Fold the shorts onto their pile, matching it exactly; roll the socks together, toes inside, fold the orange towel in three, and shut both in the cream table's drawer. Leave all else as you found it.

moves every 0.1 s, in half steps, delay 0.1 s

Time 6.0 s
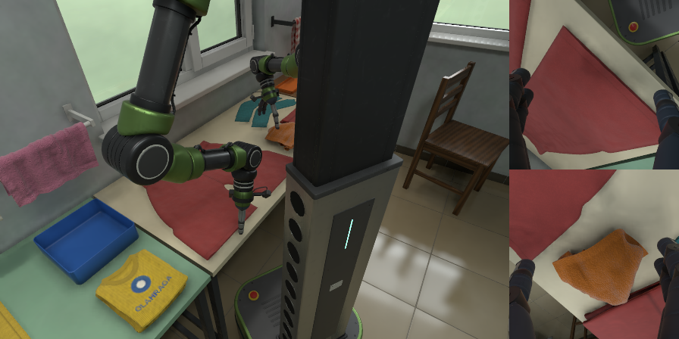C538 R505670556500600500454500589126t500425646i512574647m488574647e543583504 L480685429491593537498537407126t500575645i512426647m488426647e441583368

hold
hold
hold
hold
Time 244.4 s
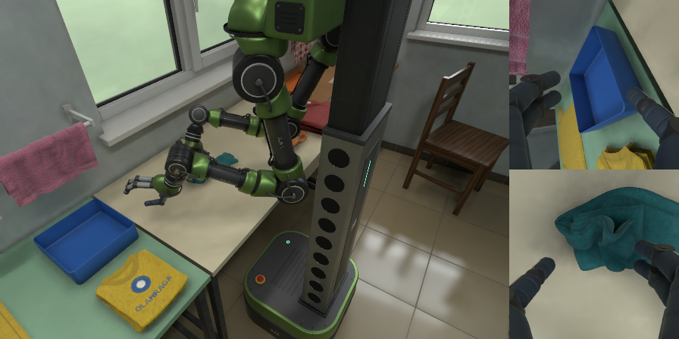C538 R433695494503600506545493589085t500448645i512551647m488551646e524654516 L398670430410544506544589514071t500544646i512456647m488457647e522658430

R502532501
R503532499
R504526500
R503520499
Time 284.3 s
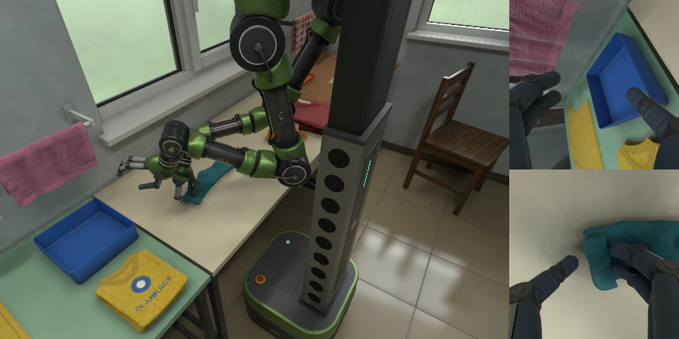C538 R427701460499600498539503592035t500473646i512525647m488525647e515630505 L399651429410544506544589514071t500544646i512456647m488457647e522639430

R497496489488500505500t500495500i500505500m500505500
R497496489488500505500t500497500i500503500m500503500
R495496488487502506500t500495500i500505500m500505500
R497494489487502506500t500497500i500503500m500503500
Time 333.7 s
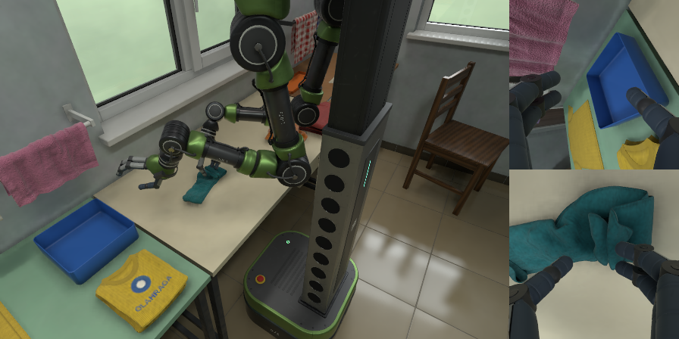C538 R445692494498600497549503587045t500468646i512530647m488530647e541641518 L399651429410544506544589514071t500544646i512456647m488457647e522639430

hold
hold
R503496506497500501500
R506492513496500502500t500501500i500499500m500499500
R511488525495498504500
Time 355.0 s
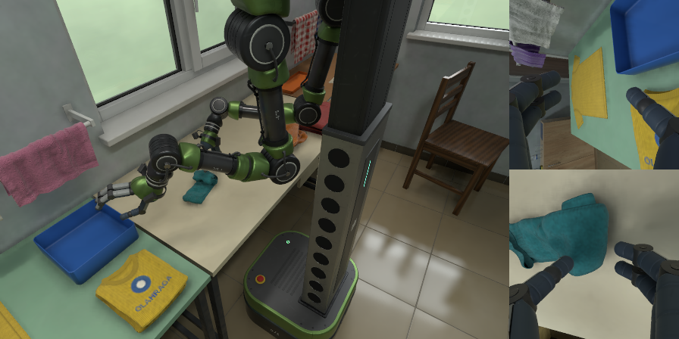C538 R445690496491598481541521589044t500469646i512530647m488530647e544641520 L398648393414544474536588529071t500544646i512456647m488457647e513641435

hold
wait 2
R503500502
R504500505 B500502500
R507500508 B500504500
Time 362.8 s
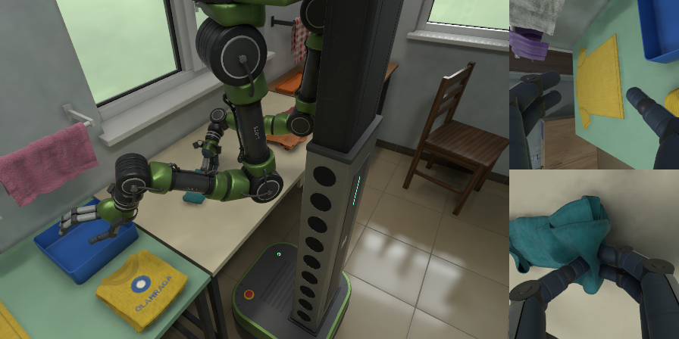C538 R443700494488594468533534588006t500487642i512510644m488510644e538642503 L385648372414544474536588530071t500544646i512456647m488457647e499641415

R497476489520498493500t500519491
R498478487524498491500
R496478484527500490500
R496480484528500491500i500485494m500485494
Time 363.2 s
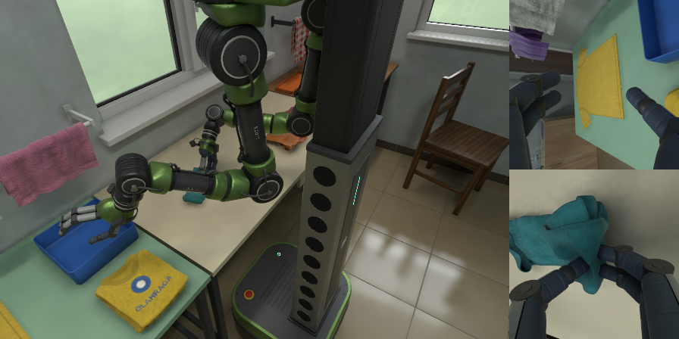C538 R443696492493598481533520592005t500488642i512510644m488511644e537642502 L385648372414544474536588530071t500544646i512456647m488457647e499641415

R495482481528500491500t500519491
R495484481529500489500
R496488479529500489500i500484493
R494490478529500489500t500519490m500484493
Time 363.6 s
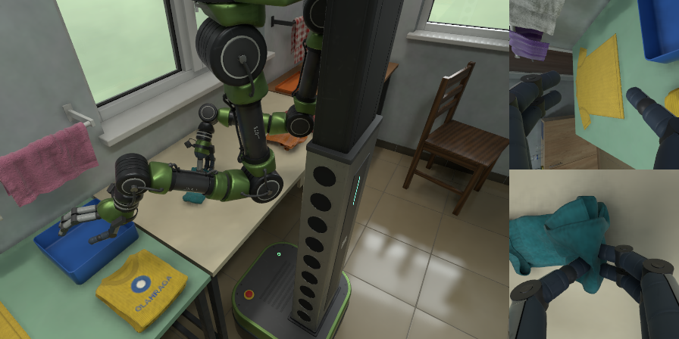C538 R442693489500600499534501594005t500489642i512510645m488511645e533642501 L385648372414544474536588530071t500544646i512456647m488457647e499641415

R494492478528500491500
R494490478528500491500t500519490
R494494478529500489500
R495496476529500489500i500483492
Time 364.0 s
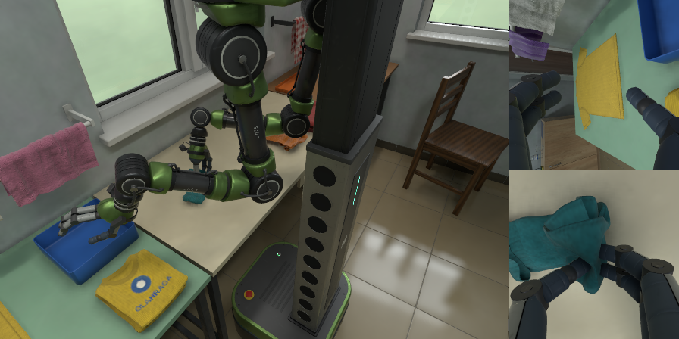C538 R441692486505599515533484593005t500489642i512510645m488511645e529641499 L385648372414544474536588530071t500544646i512456647m488457647e499641415

R493498475529500489500
R493500475528500491500
R493502475528500491500
R493504475528500491500
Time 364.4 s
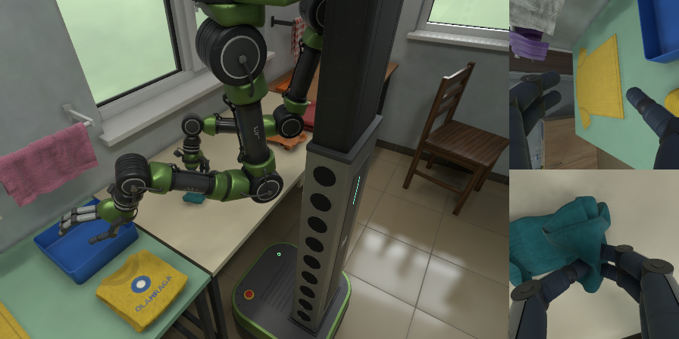C538 R439692482513593535531462587005t500489642i512511645m488512645e521639495 L385648372414544474536588530071t500544646i512456647m488457647e499641415

R493506475529500489500m500483492
R493508475529500489500
R493510475528500491500
R494512478528500491500t500518491
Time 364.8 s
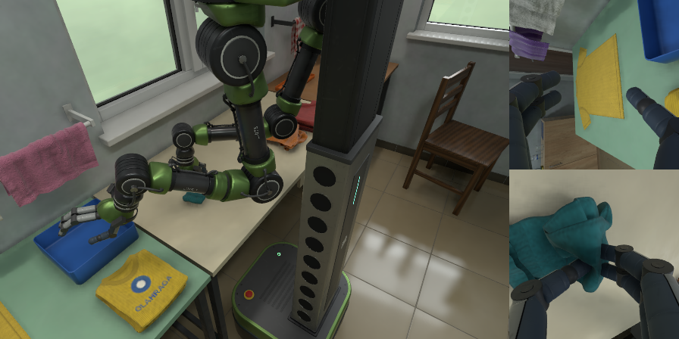C538 R438693478518585550529447580005t500490642i512511645m488512645e515637490 L385648372414544474536588530071t500544646i512456647m488457647e499641415

R495514481526500492500
R496514484523500492500
R498514487517500494500
R499510490514498496500
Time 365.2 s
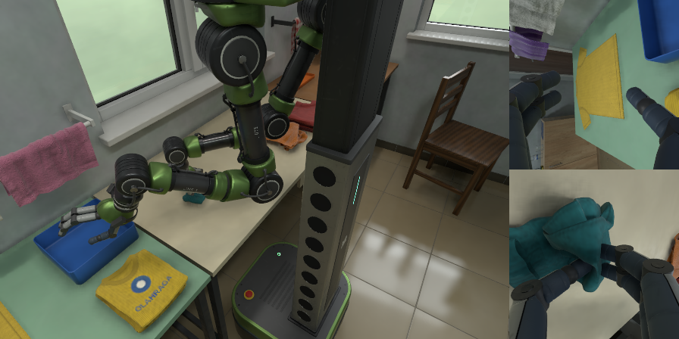C538 R436695475523574563525433570004t500490641i512511645m488512645e507633484 L385648372414544474536588530071t500544646i512456647m488457647e499641415

hold
R502502497503500499500
hold
hold
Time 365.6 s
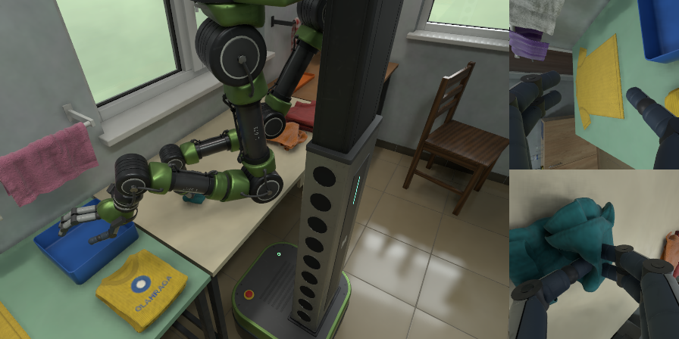C538 R436696473524569568523428565004t500490641i512511645m488512645e505631482 L385648372414544474536588530071t500544646i512456647m488457647e499641415

hold
hold
R503498502
hold
R503500502
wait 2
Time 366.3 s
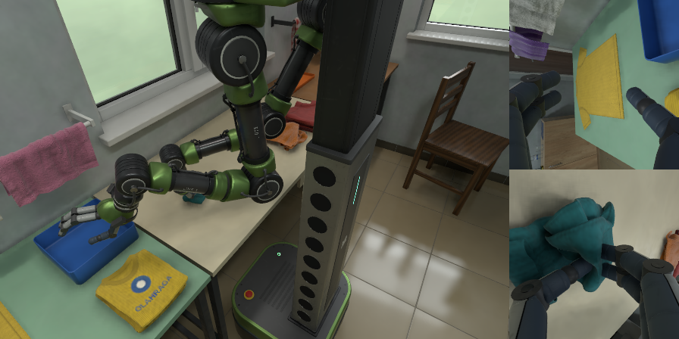C538 R436696473525570568524428565004t500490641i512511645m488512645e505631482 L385648372414544474536588530071t500544646i512456647m488457647e499641415

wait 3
R501500498
R500504493503500499500
R497508489505500499500
R496510486505500499500
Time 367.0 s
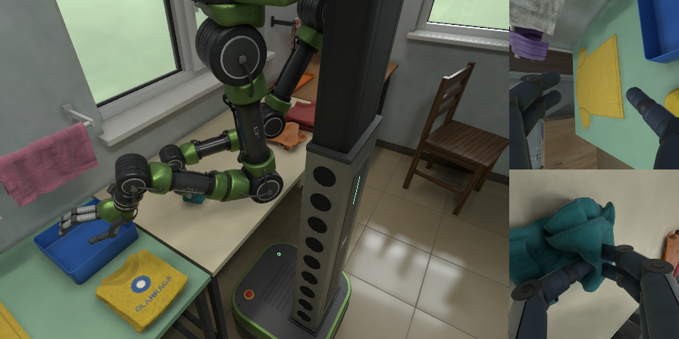C538 R436697473525569568523428565004t500490641i512511645m488512645e504630481 L385648372414544474536588530071t500544646i512456647m488457647e499641415

R496508486
R498506487
R499502490494500503500
R500498493488500505500t500516492i500484492m500484493
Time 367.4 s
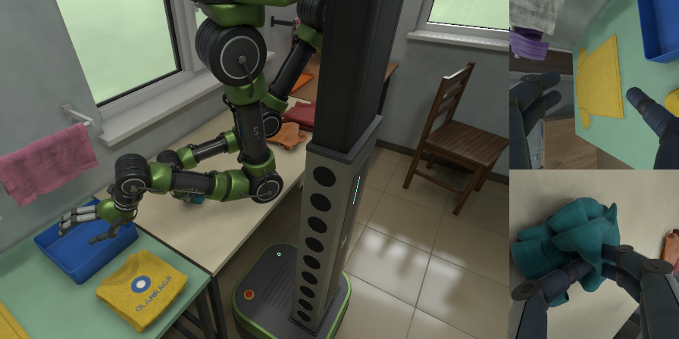C538 R435699471525567570523426563004t500490641i512511645m488512645e501628479 L385648372414544474536588530071t500544646i512456647m488457647e499641415

R500498496483500506500t500514494i500486494m500486494
R502496497483500506500t500513495i500487494m500487495
R502496497483500506500t500508497i500491496m500491496
R500496496483500506500t500499501i500500499m500499499
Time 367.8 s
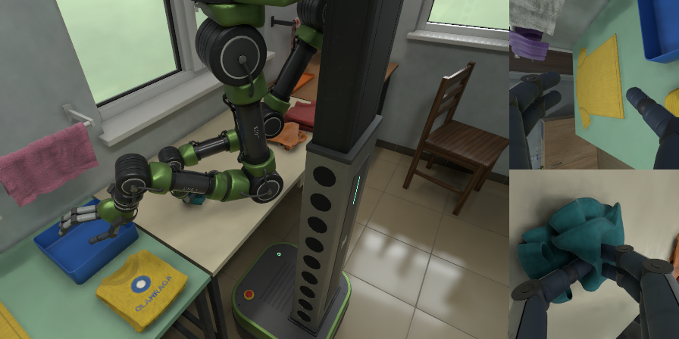C538 R435699469523574563525433570005t500490642i512511646m488512645e504630481 L385648372414544474536588530071t500544646i512456647m488457647e499641415

R500496496480500507500t500492503i500506501m500505501
R500496496476500509500t500490503i500508501m500507501
R500496496473500510500t500490503i500508501m500508501
R500496496472500512500t500493501i500508500m500506500
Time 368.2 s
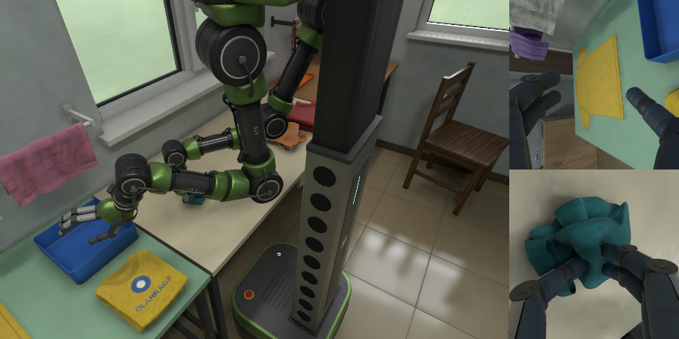C538 R434698468519584552528445579019t500482645i512517646m488517646e509634486 L385648372414544474536588530071t500544646i512456647m488457647e499641415

R501496494471500511500i500504500m500504500
R500496496471500511500t500497500i500503500m500503500
R499494495472500509500
R499496495472500509500t500496500i500503500m500504500
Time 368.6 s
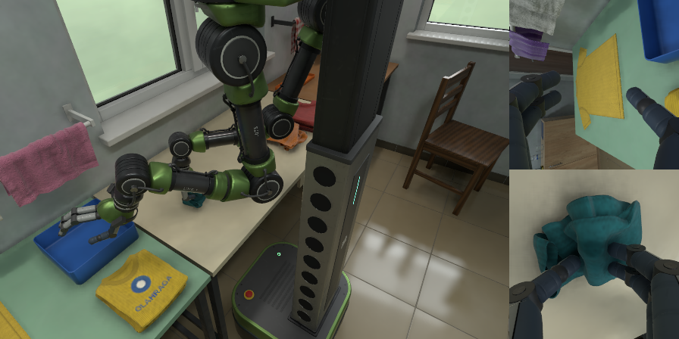C538 R434698466513593536531462587030t500476646i512523647m488523646e515636490 L385648372414544474536588530071t500544646i512456647m488457647e499641415

R500496493473500510500i500503500
R501496494476500509500t500497500i500503500m500504500
R501494494476500509500t500497500i500504500m500503500
R500494496477500508500t500496500i500505500m500504500
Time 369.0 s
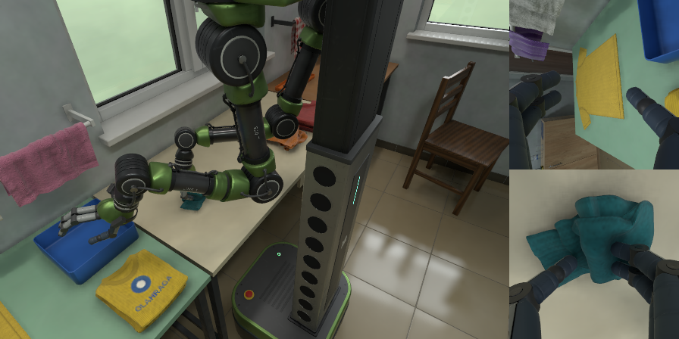C538 R433697465508597522533477591036t500473646i512526647m488526647e518638492 L385648372414544474536588530071t500544646i512456647m488457647e499641415

R499494497477500508500i500505500
R501492498480500507500
R502488501485500505500
R502484501488500505500
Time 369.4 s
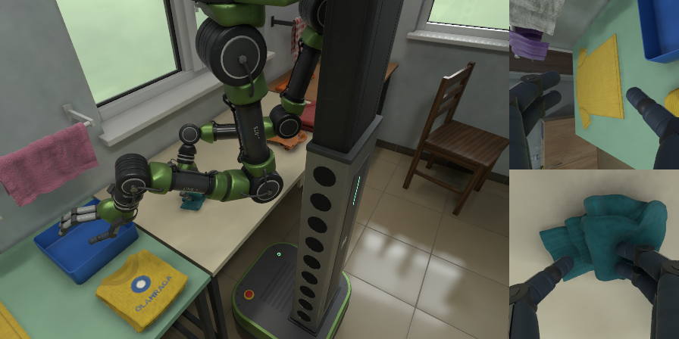C538 R433696464503600508534491594045t500469646i512532647m488530647e521639495 L385648372414544474536588530071t500544646i512456647m488457647e499641415

R503480502491500504500
R505478503491500504500i500499500
R503474502492500502500
R503474502492500502500
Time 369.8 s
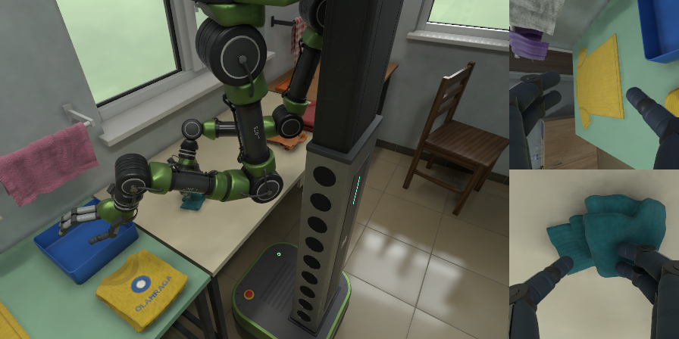C538 R433693464500600501534499594045t500469646i512532647m488530647e523640496 L385648372414544474536588530071t500544646i512456647m488457647e499641415

R501478503i500499500
R502484504496500502500
hold
hold
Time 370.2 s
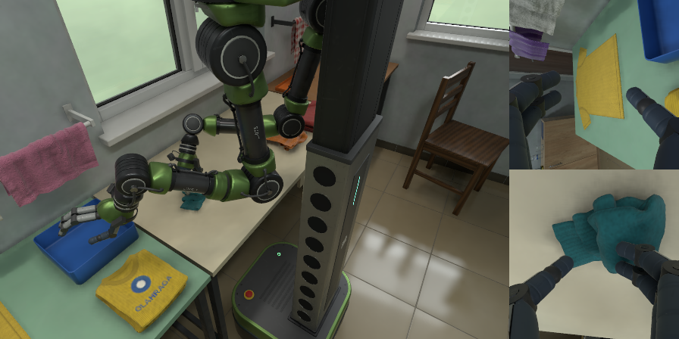C538 R433689464499600498534503594045t500469646i512531647m488530647e524640497 L385648372414544474536588530071t500544646i512456647m488457647e499641415

R503498499
hold
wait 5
R505496507497500501500t500499500m500501500
R508492514494500503500
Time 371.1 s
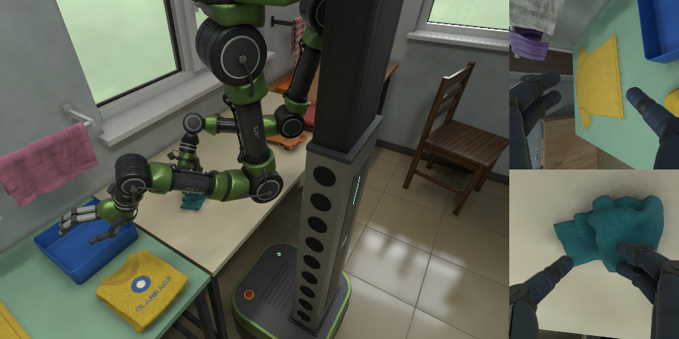C538 R433689464499600497534503594045t500469646i512531647m488530647e524640497 L385648372414544474536588530071t500544646i512456647m488457647e499641415

R512490523489500503500
R514490531485500505500t500499500i500501500m500501500
R518492538485500505500
R519494543485500505500
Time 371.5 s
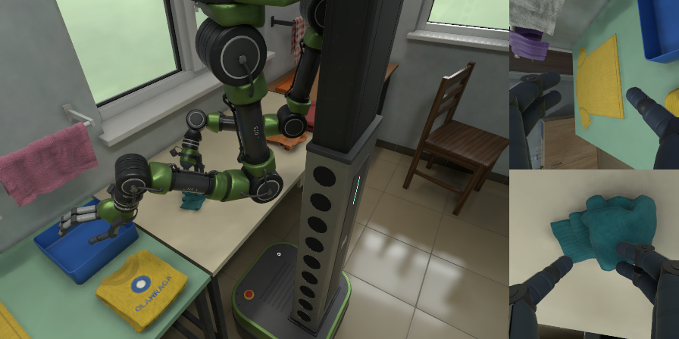C538 R434687467497600491534509594046t500468646i512531647m488531647e528641498 L385648372414544474536588530071t500544646i512456647m488457647e499641415

R521500544485498505500
R519504543488498505500
R516508541491498504500
R515508538492498502500
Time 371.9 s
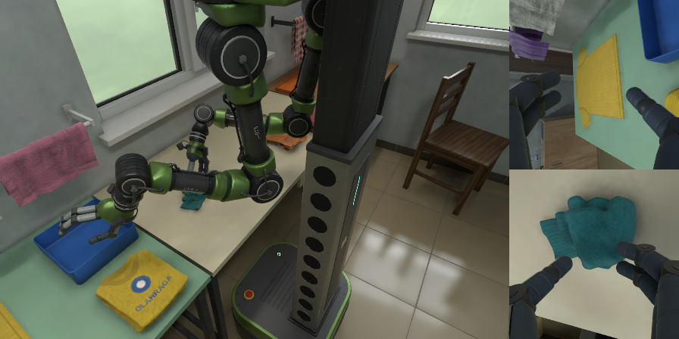C538 R438687476493598481532520593047t500468646i512532647m488531647e534642501 L385648372414544474536588530071t500544646i512456647m488457647e499641415

R513510530
R510508522495500501500
hold
R504502505
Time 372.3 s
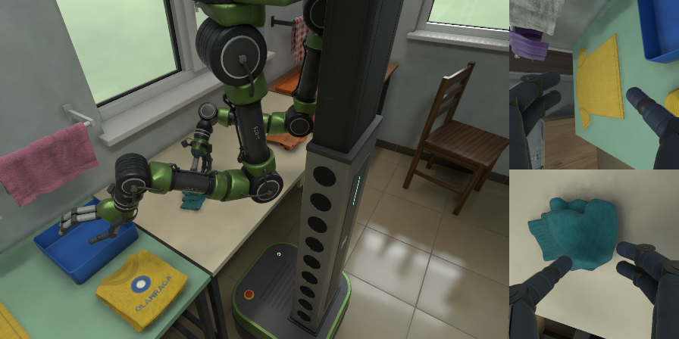C538 R439689481492597477532524592047t500468646i512532647m488531647e535642501 L385648372414544474536588530071t500544646i512456647m488457647e499641415

hold
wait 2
R502502501500498500500
R503506502
R504512505499496502500
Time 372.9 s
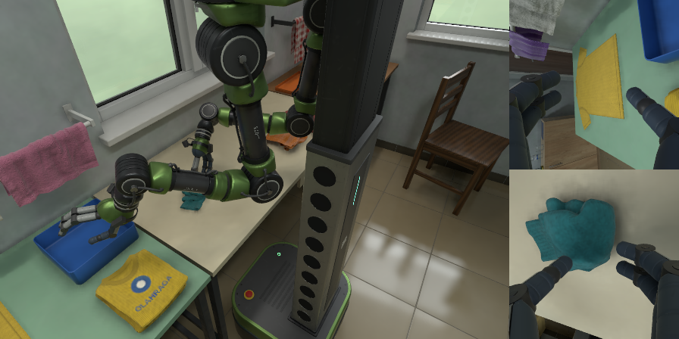C538 R439689481492597477531524592047t500468646i512532647m488531647e535642501 L385648372414544474536588530071t500544646i512456647m488457647e499641415

R505516507499496502500i500499500
R505520507497494501500
R503524506498494499500t500501500
R502526504i500499500m500499500
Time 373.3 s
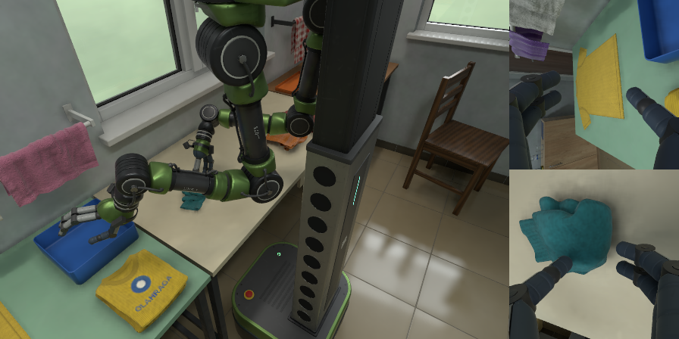C538 R440693483493597476528525592047t500468646i512531647m488531647e535642502 L385648372414544474536588530071t500544646i512456647m488457647e499641415

R503526502499496502500
R504524500t500505499i500496500m500497500
R503524499t500501500i500499500m500499500
R503524499497500501500t500501500i500499500m500499500
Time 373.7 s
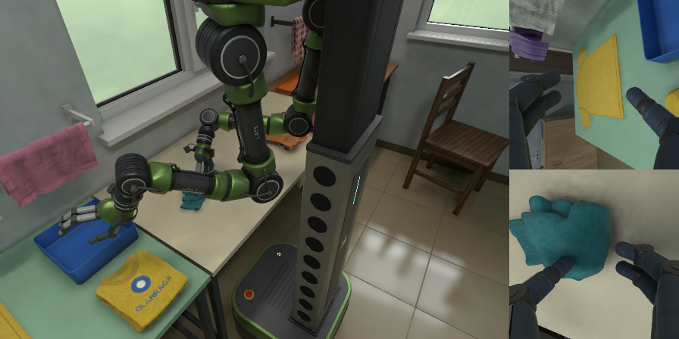C538 R440697483493597475526526593044t500469646i512530647m488531647e534642502 L385648372414544474536588530071t500544646i512456647m488457647e499641415

R501522498
R501518498
R501512498
R503508499
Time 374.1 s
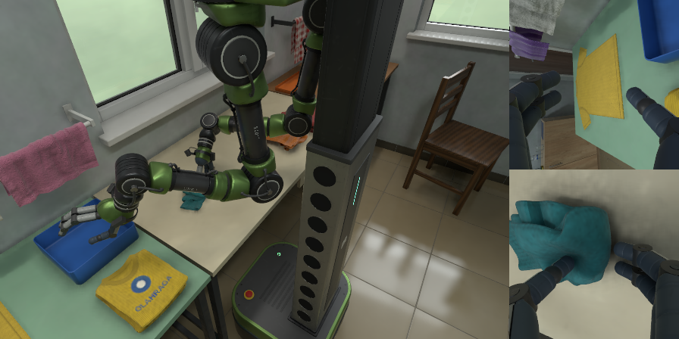C538 R440701483493596474526527593043t500470646i512529647m488530647e534642502 L385648372414544474536588530071t500544646i512456647m488457647e499641415

R503504499
hold
R503502499500500500500
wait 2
R501502498497500501500t500502500i500498500m500497500
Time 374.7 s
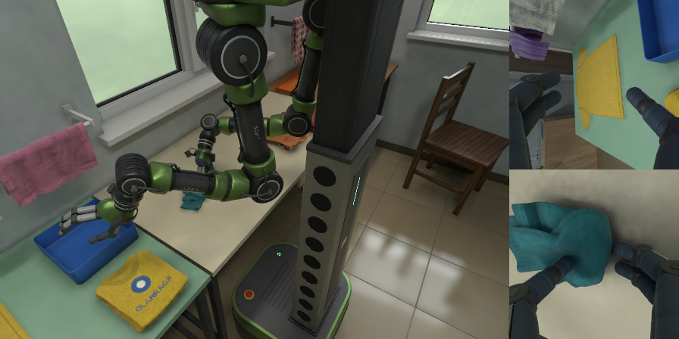C538 R440702483492596473526528592043t500470646i512529647m488530647e533641502 L385648372414544474536588530071t500544646i512456647m488457647e499641415

R502502497t500505499i500496499
R502502497495500501500t500512497i500491498m500491498
R503502495495500501500t500517495i500487497m500488497
R503502495495500501500t500524491i500482494m500482494
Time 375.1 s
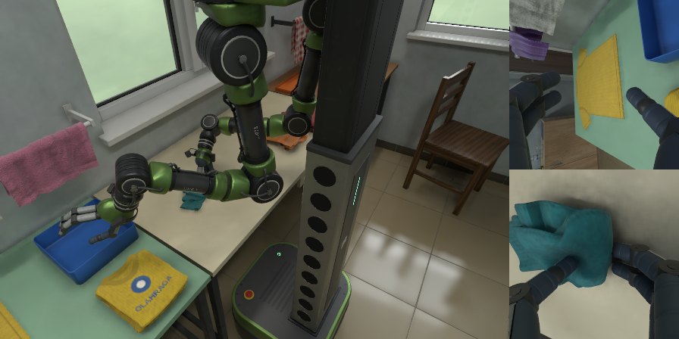C538 R440702482492595471526530592031t500476644i512524646m488524646e533642502 L385648372414544474536588530071t500544646i512456647m488457647e499641415

R501502494495500501500t500522491i500482494m500483494
R500502496495500501500t500514495i500487497m500488497
R500500496495500501500t500505500i500493500m500494500
R502500497495500501500t500503501i500495500m500497501
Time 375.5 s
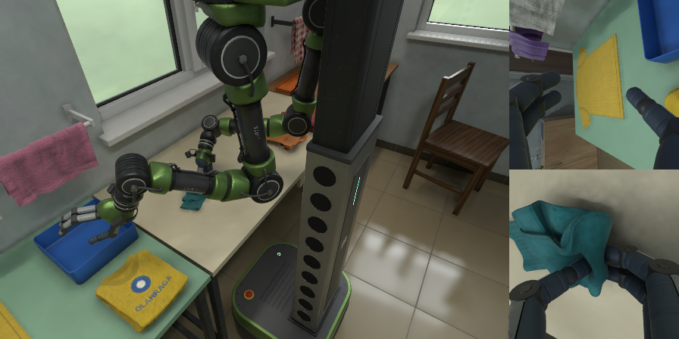C538 R439702481491594467526534590004t500491640i512512644m488512643e533641502 L385648372414544474536588530071t500544646i512456647m488457647e499641415

R502500497495500501500
R503502495495500501500t500503500i500496499m500497500
R501502494492500502500
R502502497492500502500i500495499m500496499
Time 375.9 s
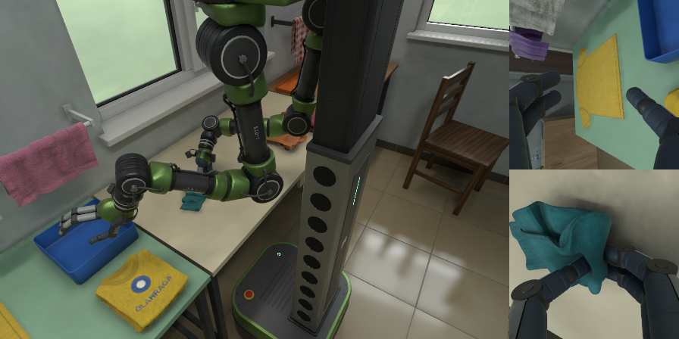C538 R439702480490593464525538589005t500490641i512513644m488512644e533641502 L385648372414544474536588530071t500544646i512456647m488457647e499641415

R502502497t500506498i500493498m500494498
R502502497497500501500t500510496i500489497m500491497
hold
R502500497i500490497
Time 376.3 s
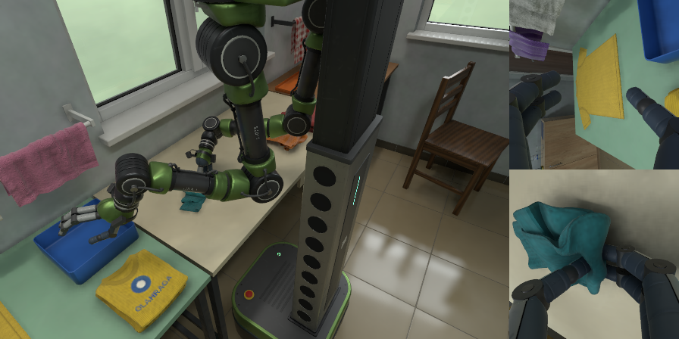C538 R439702480489591461525541588004t500490642i512511645m488511644e533641503 L385648372414544474536588530071t500544646i512456647m488457647e499641415

R502500497t500509497i500491497
Rt500514494i500487495m500489496
Rt500515493m500488495
R502500497t500518491i500484493m500485494
Rt500519490i500483492m500485493
Rm500485493
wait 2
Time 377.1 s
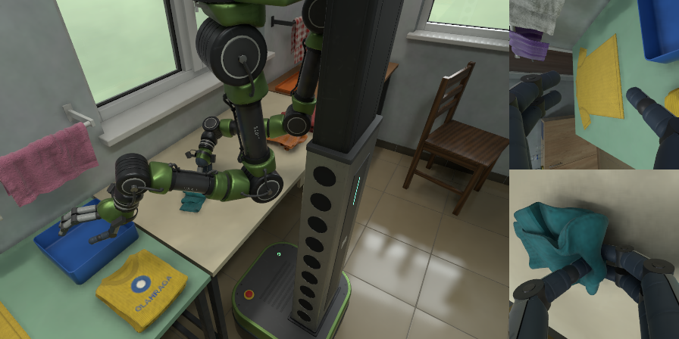C538 R439702479489591461525541588003t500491642i512511645m488510645e533641503 L385648372414544474536588530071t500544646i512456647m488457647e499641415

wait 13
R503496499
R502492497503498499500
R502484497508496498500
R501478494511496497500
R501474491513496498500
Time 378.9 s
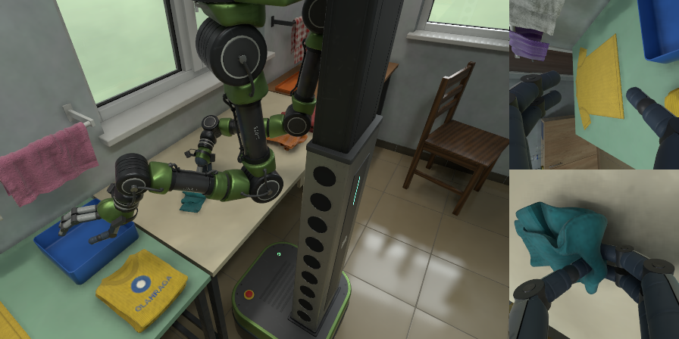C538 R439700479490592463524538589002t500491642i512511645m488510645e533641502 L385648372414544474536588530071t500544646i512456647m488457647e499641415

R502474489514496496500m500484493
R500472488519496495500
R499472486524498495500i500482492
R497472482526500494500
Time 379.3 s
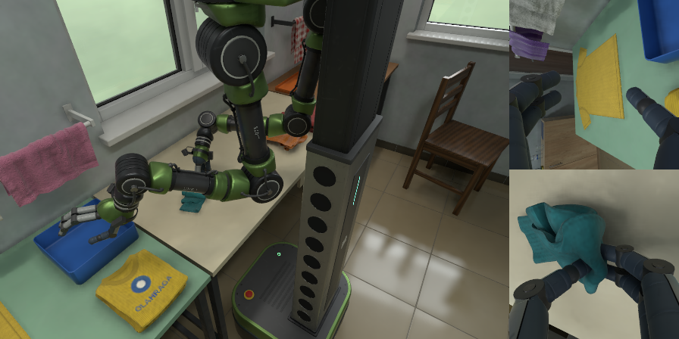C538 R439696477493596473523528593002t500491642i512511645m488510645e533641502 L385648372414544474536588530071t500544646i512456647m488457647e499641415

R496474479529500494500
R495476476530500492500
R496480475530500492500
R496482475529500494500
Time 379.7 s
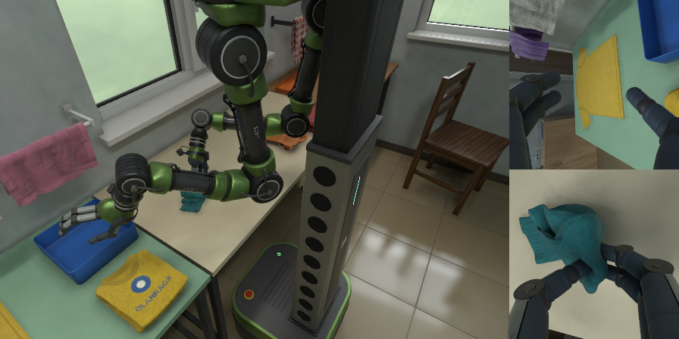C538 R438692474498600491524510597002t500492642i512511645m488510645e530641500 L385648372414544474536588530071t500544646i512456647m488457647e499641415

R496484475531500495500
R496488475532500493500
R494490474530500492500
R495490472530500492500
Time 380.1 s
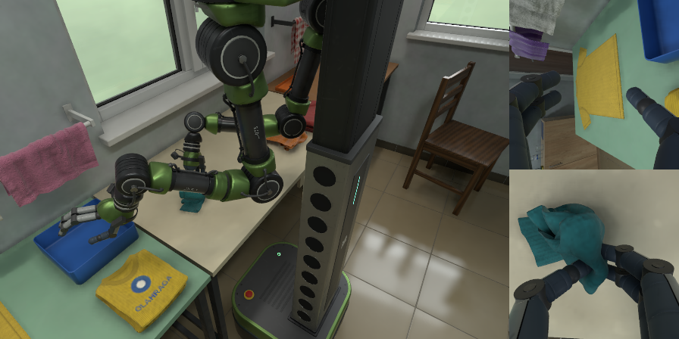C538 R437689470502599510524489597002t500492642i512511645m488510645e525640497 L385648372414544474536588530071t500544646i512456647m488457647e499641415

R495492472529500494500
R495496472532500493500
R494498471531500495500
R495502469532500493500t500518491
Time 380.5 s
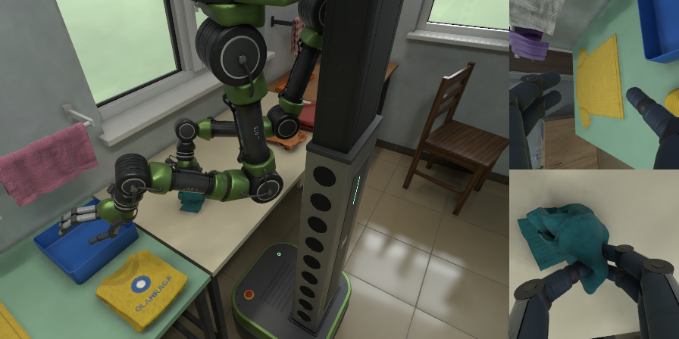C538 R435688465508595532523468592001t500492641i512511645m488510645e517637491 L385648372414544474536588530071t500544646i512456647m488457647e499641415

R496504470530500492500
R495506469530500492500
R495508469529500494500
R495510472529500494500i500481491m500483492
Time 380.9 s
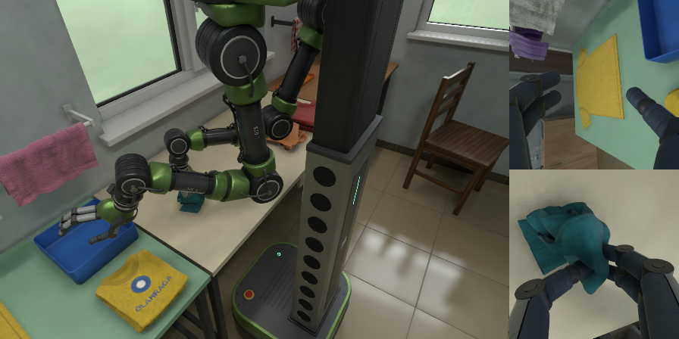C538 R434689459512586549521449584001t500493641i512511646m488510645e509633483 L385648372414544474536588530071t500544646i512456647m488457647e499641415

R497512473528500495500
R496514475526500494500
R496518475525498493500
R497520477524500495500
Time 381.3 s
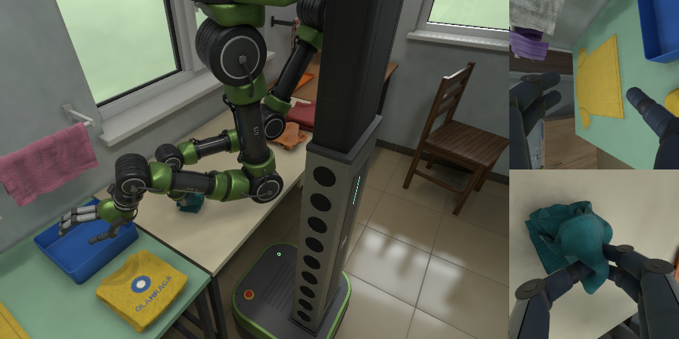C538 R433692455516577562519436575001t500493641i512512646m488510645e504629477 L385648372414544474536588530071t500544646i512456647m488457647e499641415

R499520478522500494500
R498520483518500497500
R499518486514500496500
R499516490510500499500
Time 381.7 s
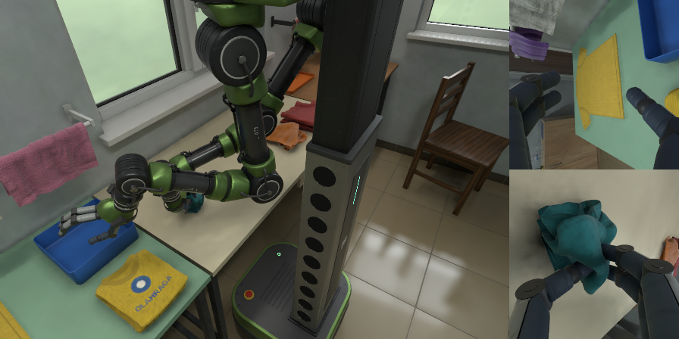C538 R433695452518567572516426565001t500493641i512512646m488510645e496622469 L385648372414544474536588530071t500544646i512456647m488457647e499641415

R500512493
R502508497503498499500
hold
R502500501500500500500
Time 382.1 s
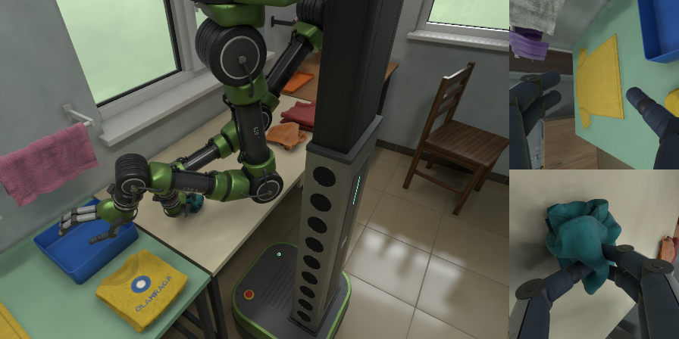C538 R432697451518564574515423562001t500493641i512512646m488510645e492617465 L385648372414544474536588530071t500544646i512456647m488457647e499641415

hold
hold
R503502499
R502506497499500502500
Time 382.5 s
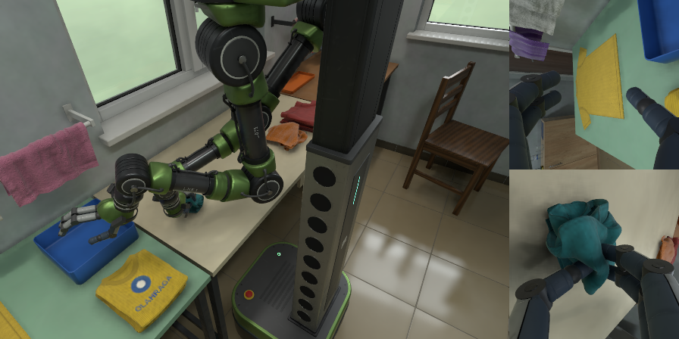C538 R432698451519564574515423562001t500493641i512512646m488510645e492616465 L385648372414544474536588530071t500544646i512456647m488457647e499641415

R501508494496500502500
R500508493494500503500t500516492i500481492m500484493
R500504493489500503500t500515493i500483493m500486494
R500500496486500504500t500512495i500485494m500488495
